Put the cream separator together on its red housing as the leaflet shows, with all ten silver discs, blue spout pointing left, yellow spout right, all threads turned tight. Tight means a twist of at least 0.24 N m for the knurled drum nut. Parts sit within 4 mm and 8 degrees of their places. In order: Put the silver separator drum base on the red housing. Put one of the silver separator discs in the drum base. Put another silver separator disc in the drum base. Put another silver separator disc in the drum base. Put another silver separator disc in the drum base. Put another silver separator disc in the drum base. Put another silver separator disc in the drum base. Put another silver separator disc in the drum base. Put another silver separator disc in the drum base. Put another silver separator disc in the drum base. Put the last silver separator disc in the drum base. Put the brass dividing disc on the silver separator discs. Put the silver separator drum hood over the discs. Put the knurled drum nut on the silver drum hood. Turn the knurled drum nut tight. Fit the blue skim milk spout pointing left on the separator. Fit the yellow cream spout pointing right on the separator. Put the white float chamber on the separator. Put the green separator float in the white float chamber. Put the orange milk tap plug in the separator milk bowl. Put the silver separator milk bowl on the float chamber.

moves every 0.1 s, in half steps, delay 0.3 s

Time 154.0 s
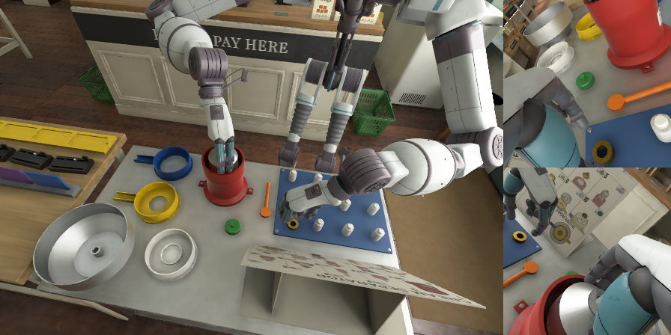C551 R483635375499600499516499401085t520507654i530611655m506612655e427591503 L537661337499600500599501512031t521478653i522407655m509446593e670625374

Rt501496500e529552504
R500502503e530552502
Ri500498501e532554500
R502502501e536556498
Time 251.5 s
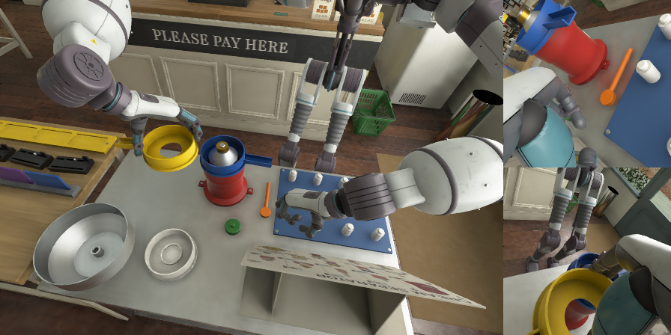C551 R455611368499600499587501549119t521483650i531634652m506631655e422528455 L532657327483596480578500437016t524467633i526417635m508446593e665574341

R593506532e499496504
R585514529e500500500
R559530520
R532544510
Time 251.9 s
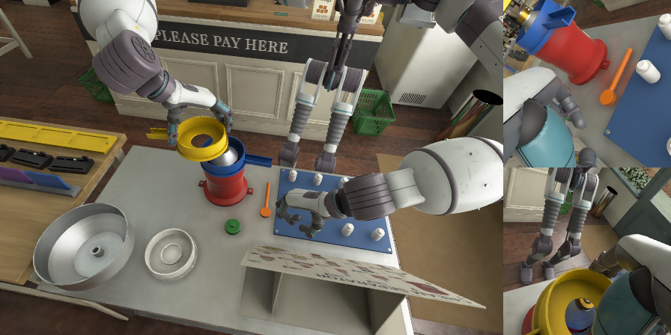C551 R473611373499600499587502549119t521484651i531634652m506631655e422527458 L532657327483596480578500437016t524467633i526417635m508446593e665574341

R510546503
R502536501t498514502
R500520500
hold
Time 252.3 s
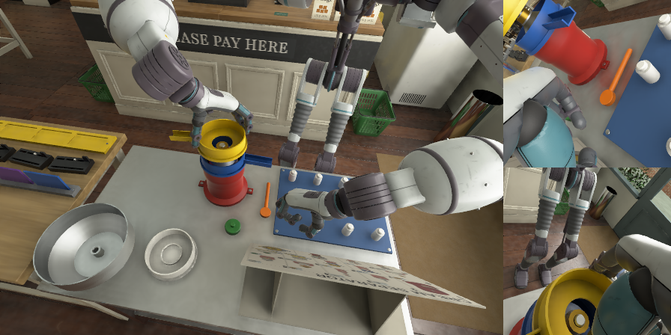C551 R482620376500600499587501549119t521484651i531634652m506631655e422529456 L532657327483596480578500437016t524467633i526417635m508446593e665574341

hold
hold
hold
R498504499503502502500
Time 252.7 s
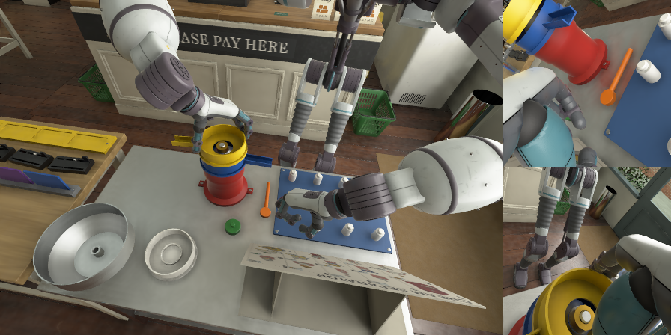C551 R482621376500600499587500549119t521484650i531634652m506631655e422531456 L532657327483596480578500437016t524467633i526417635m508446593e665574341

R498508499505502503500
R498510499
R500508500
R500508500
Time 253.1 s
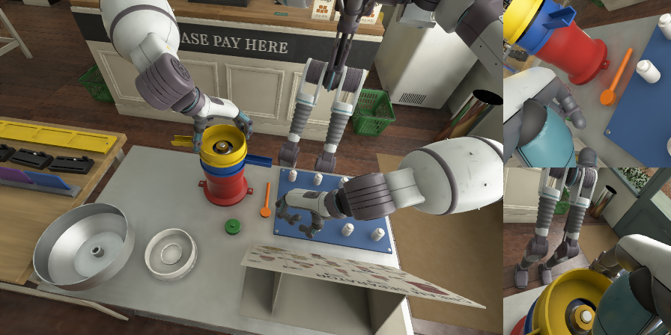C551 R482622376499600501588500548119t521484650i531634652m506631655e422531455 L532657327483596480578500437016t524467633i526417635m508446593e665574341

R500510500t499513502i498480505m501485501
R500510500
R500508500
R500500500
